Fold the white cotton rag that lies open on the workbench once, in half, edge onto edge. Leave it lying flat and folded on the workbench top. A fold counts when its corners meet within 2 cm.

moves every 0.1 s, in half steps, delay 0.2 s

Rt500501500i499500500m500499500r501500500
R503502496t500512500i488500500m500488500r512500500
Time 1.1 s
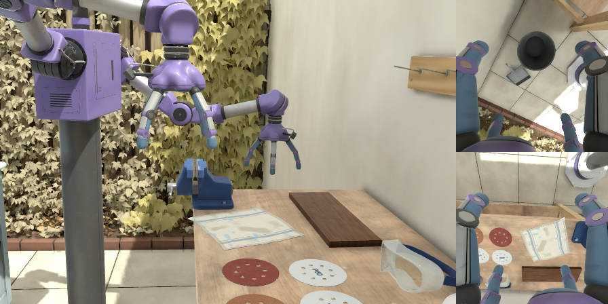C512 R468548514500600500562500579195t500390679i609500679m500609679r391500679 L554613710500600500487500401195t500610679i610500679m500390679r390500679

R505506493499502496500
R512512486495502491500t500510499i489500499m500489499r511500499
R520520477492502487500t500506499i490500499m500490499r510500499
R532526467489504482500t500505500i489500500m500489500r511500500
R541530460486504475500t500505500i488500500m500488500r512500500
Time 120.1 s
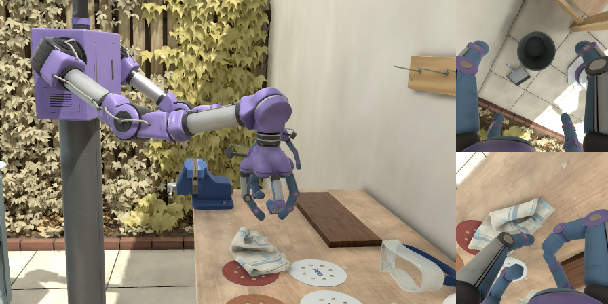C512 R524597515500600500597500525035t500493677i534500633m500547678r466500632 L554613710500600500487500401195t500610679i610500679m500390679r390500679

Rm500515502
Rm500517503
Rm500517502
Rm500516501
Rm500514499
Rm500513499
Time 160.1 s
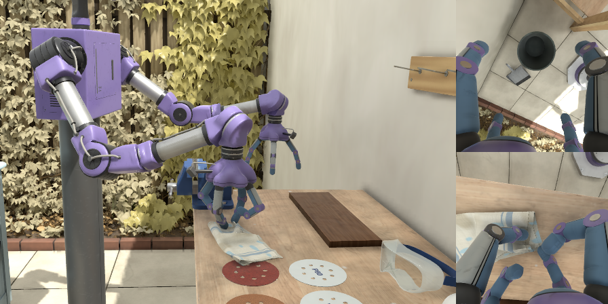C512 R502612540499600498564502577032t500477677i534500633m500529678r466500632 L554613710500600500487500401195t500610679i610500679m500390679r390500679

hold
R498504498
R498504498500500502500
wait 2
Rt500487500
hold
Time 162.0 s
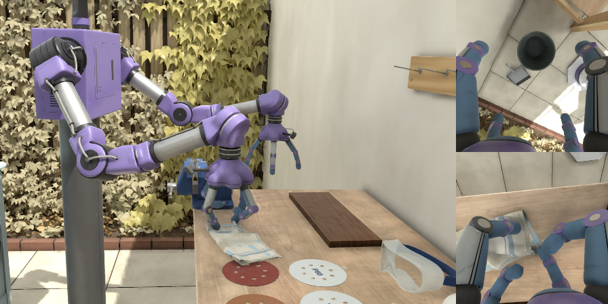C512 R501612540500600500574500567049t500459677i534500633m500528678r466500632 L554613710500600500487500401195t500610679i610500679m500390679r390500679

hold
hold
Rt500484501
hold
hold
Rt500495500
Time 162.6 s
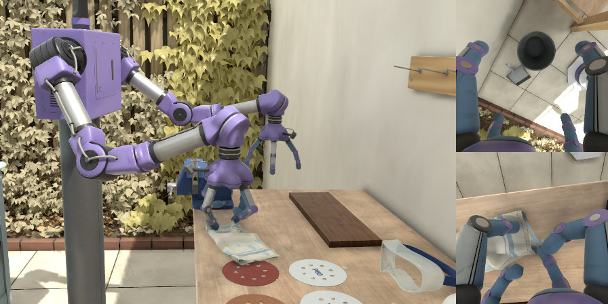C512 R501612541500600500574500567059t500449677i534500633m500527678r466500632 L554613710500600500487500401195t500610679i610500679m500390679r390500679

hold
Rt500497501
Rt500495502
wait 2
Rt500494501
Rt500482501
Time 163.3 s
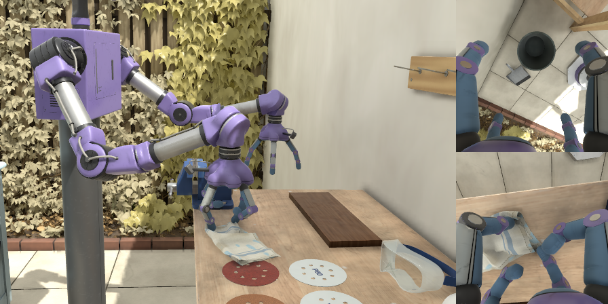C512 R501612541500600499574501567064t500443678i534500633m500527678r466500632 L554613710500600500487500401195t500610679i610500679m500390679r390500679

hold
hold
hold
hold
hold
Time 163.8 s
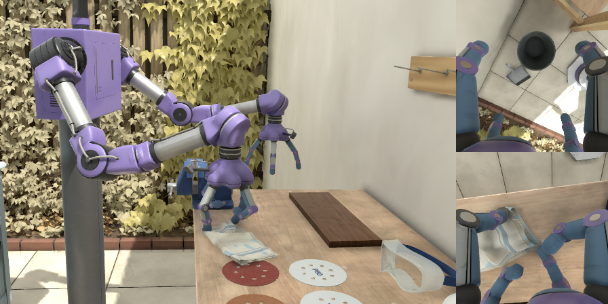C512 R501612541500600499574501567080t500428679i534500633m500527678r466500632 L554613710500600500487500401195t500610679i610500679m500390679r390500679

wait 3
R498494500
R498480498
R503464494
R507456493500502498500
R508452489499502496500
R508450487497500493500
R508456487497500493500
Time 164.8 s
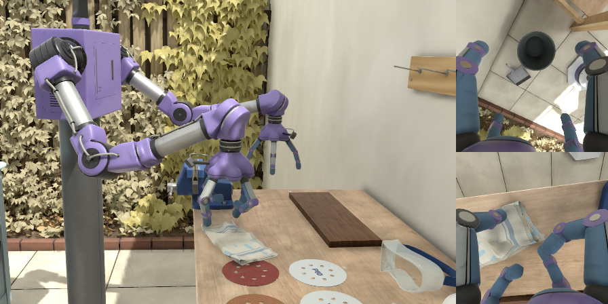C512 R502604540501600499575500566084t500426679i534500633m500529679r466500632 L554613710500600500487500401195t500610679i610500679m500390679r390500679

R507470491497500493500
R503486494
hold
R500500500
hold
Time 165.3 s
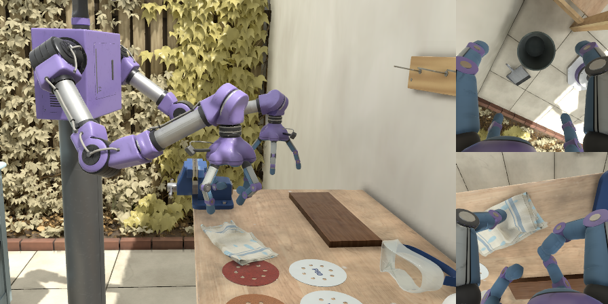C512 R504596537506600497575498567084t500426679i534500633m500530679r466500632 L554613710500600500487500401195t500610679i610500679m500390679r390500679

hold
Rt500522500
Rt500514504
Rt500514503
Rt500515501
Rt500519499
Rt500520498
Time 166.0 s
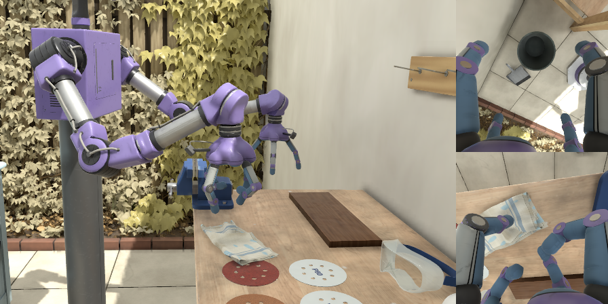C512 R504596537506600497575498567067t500443683i534500633m500530679r466500632 L554613710500600500487500401195t500610679i610500679m500390679r390500679

Rt500519497
hold
hold
R493512503499496504500
R485526506499494506500t500502499
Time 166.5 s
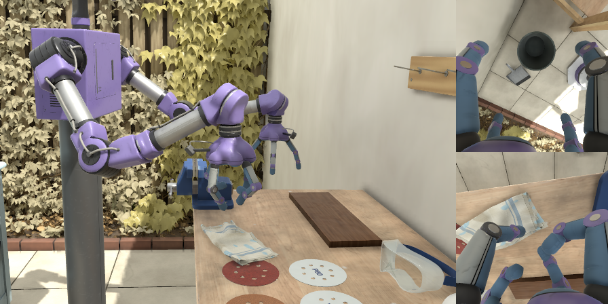C512 R504596537506600497575498567038t500472679i534500633m500530679r466500632 L554613710500600500487500401195t500610679i610500679m500390679r390500679

R476538508499492506500
R472542508497490506500t500502499
R476538508497490506500t500501499
R485528508499492506500
R491516503
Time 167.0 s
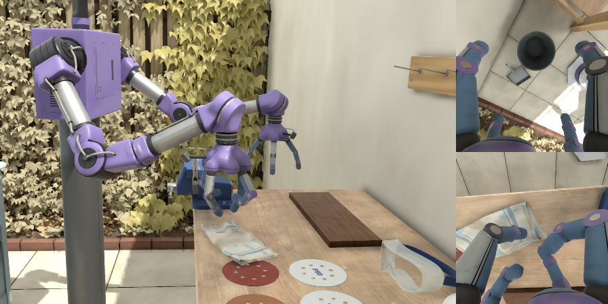C512 R499604539501600496570502571035t500475678i534500633m500530679r466500632 L554613710500600500487500401195t500610679i610500679m500390679r390500679

hold
R500500500
hold
hold
R500508500504500503500
R500514498506500501500
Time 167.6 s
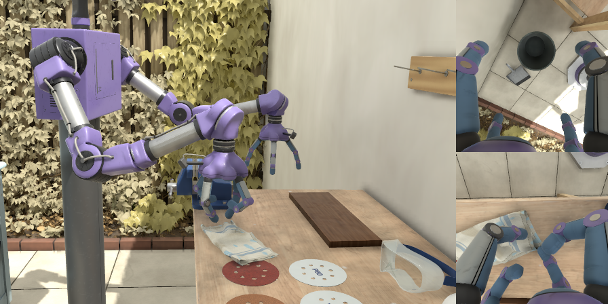C512 R497607539499600496568504573035t500475677i534500633m500530679r466500632 L554613710500600500487500401195t500610679i610500679m500390679r390500679

R500518498506500499500
R500516500505500497500
R500516500505500497500
R500516498503500496500
hold
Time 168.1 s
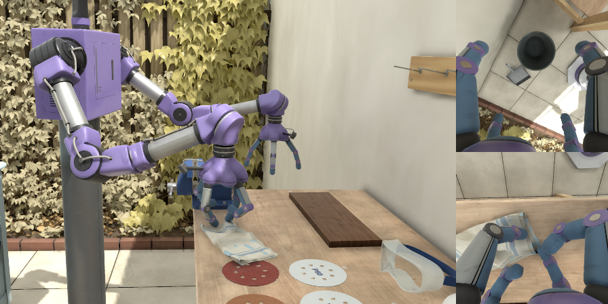C512 R497611539500600500568500573035t500475677i534500633m500530679r466500632 L554613710500600500487500401195t500610679i610500679m500390679r390500679

hold
hold
R498506500500502500500t500487500
hold
R498506498500500500500t500487500
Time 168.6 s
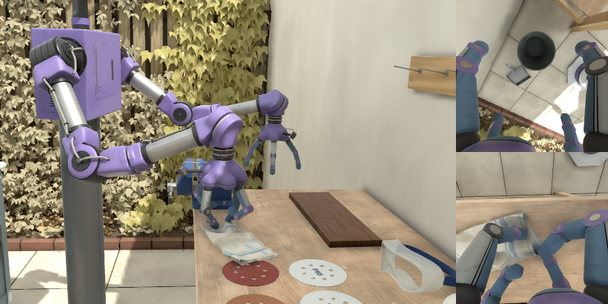C512 R497612539501600501568498573036t500473677i534500633m500529678r466500632 L554613710500600500487500401195t500610679i610500679m500390679r390500679

Rt500494501
hold
hold
Rt500497501
hold
hold
Rt500488501
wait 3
